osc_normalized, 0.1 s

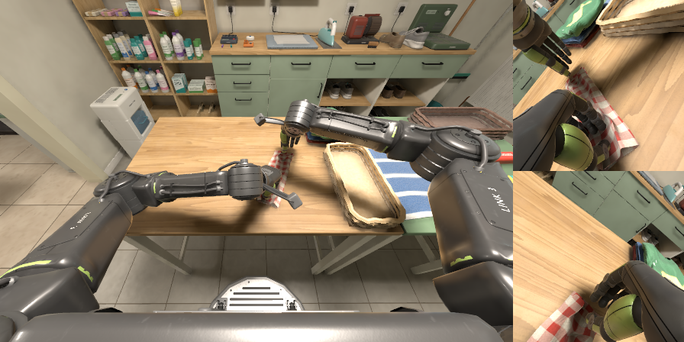R 579 -105 45, 0 0 -100, 99 -11 0, 15, tips 15 32 124, 21 62 126, 4 62 126, -13 62 122, -28 64 109. L 397 -44 14, 5 -2 -100, -88 46 -5, 15, tips 16 -35 122, 21 -63 124, 4 -66 124, -13 -64 122, -28 -66 109. Base. Head 0 50. Camera 99 -1 479, 64 0 -77, 0 -100 0

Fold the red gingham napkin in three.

[-0.001, -0.001, 0.004, 0.000, 0.000, 0.000, 0.67, 0.000, 0.000, 0.000, 0.000, 0.000, 0.000, 0.000, 0.000, 0.000, 0.000, 0.000, 0.000, 0.000, 0.000, 0.000, -0.002, -0.002, 0.002, 0.000, 0.000, 0.000, 0.65, -0.001, 0.009, 0.004, 0.000, -0.007, 0.005, 0.000, 0.000, 0.000, 0.000, 0.000, 0.000, 0.000, 0.000, 0.000, 0.000, 0.000, 0.000, 0.000, 0.000]
